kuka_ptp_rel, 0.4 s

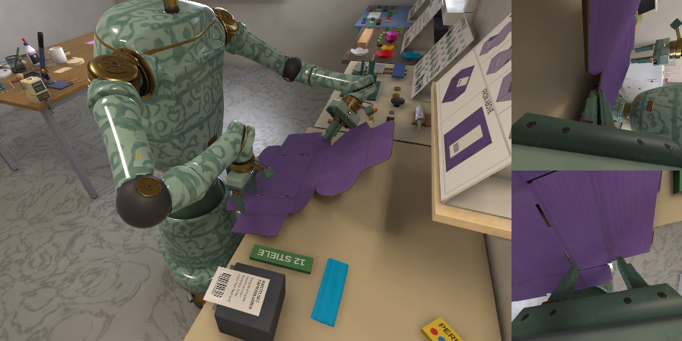R joints 76 45 -94 131 92 -101 120, 351 -152 766, 1 3 -100, -2 -100 -3, 70. L joints 58 33 -44 70 142 -119 12, 507 169 806, -36 -69 -63, -65 -29 70, 3. Torso joints 242. Base. Camera 653 -687 1360, -35 70 -63, 91 40 -7

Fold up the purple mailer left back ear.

R: PTP_REL {A1 -0.22, A2 17.96, A3 6.78, A4 2.20, A5 -0.21, A6 9.67, A7 -20.30}
L: PTP_REL {A1 -17.00, A2 3.25, A3 13.92, A4 20.91, A5 -22.81, A6 16.32, A7 -18.71}
L: GRIP(0.1)
